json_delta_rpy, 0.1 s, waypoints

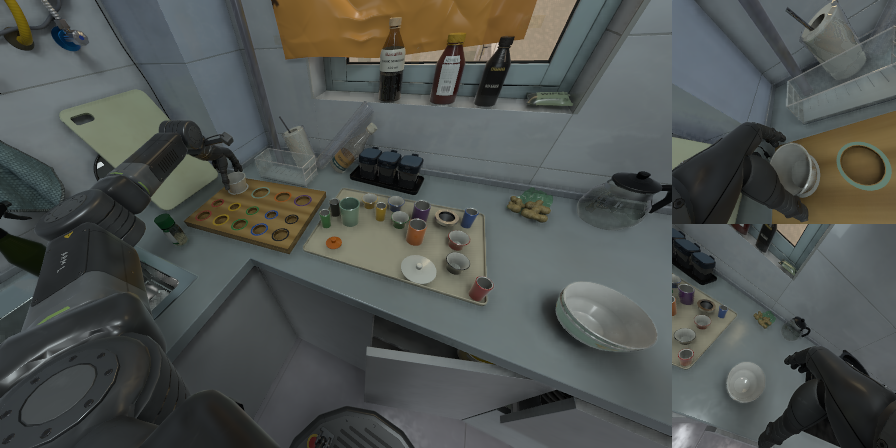R 444 -254 1054, 0 0 -100, 100 0 0, 96, tips 15 -12 123, 21 106 124, 4 106 125, -13 107 122, -28 104 102. L 514 729 873, 1 0 -100, -86 -50 -1, 94, tips 15 8 124, 24 -101 126, 6 -101 125, -10 -40 63, -22 -39 59. Base. Head 32 37. Camera 145 47 1273, 58 42 -70, 52 -85 -8

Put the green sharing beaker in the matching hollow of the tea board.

{"right": {"position": {"x": -0.2, "y": 0.1, "z": 0.1}, "rotation": {"roll": 0.1, "pitch": -0.1, "yaw": 0.0}}, "left": {"position": {"x": 5.7, "y": -49.4, "z": 31.4}, "rotation": {"roll": 0.2, "pitch": 0.5, "yaw": -0.3}, "grip": 0.76, "thumb": {"thumb_x": 0.1, "thumb_y": -11.8, "thumb_z": 0.1}, "index": {"index_x": -0.1, "index_y": 10.8, "index_z": -0.4}, "middle": {"middle_x": 0.5, "middle_y": 11.3, "middle_z": 0.0}, "ring": {"ring_x": 0.0, "ring_y": 0.0, "ring_z": 2.5}, "little": {"little_x": 0.6, "little_y": -0.5, "little_z": 0.0}}, "base": {"forward": 0.1, "left": 0.2, "turn_left": 0.0}, "head": {"pan": -0.5, "tilt": 0.0}}
